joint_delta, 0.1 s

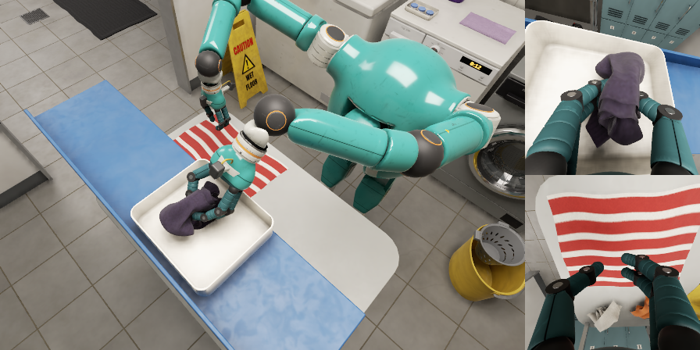R joints 111 101 -101 116 103 -77 -56, 393 -394 973, 0 0 -100, 1 100 0, 24, tips 0 -21 145, 12 20 147, -12 20 147. L joints 125 25 -72 48 -109 72 -32, 710 -45 1235, 73 -12 -67, 1 -98 18, 16, tips 0 25 146, 12 -6 147, -12 -11 146. Torso joints 460. Base. Camera 845 239 1809, -41 -37 -83, -70 72 2

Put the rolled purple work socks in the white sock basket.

R500500500500500500500501t500500500i500500500m500500500 L477536521549505470541485t500491497i500508497m500506498 B500500500
